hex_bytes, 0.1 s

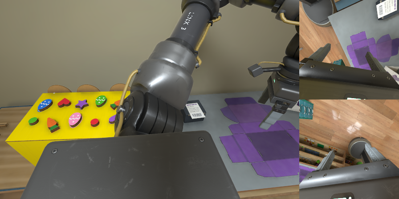R 415 328 -413, 0 100 1, -74 1 -67, 96. L 353 330 311, -1 100 0, 46 0 89, 110. Base. Head 85 42. Camera 679, 0 67 74, 100 0 0

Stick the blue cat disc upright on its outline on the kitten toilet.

done
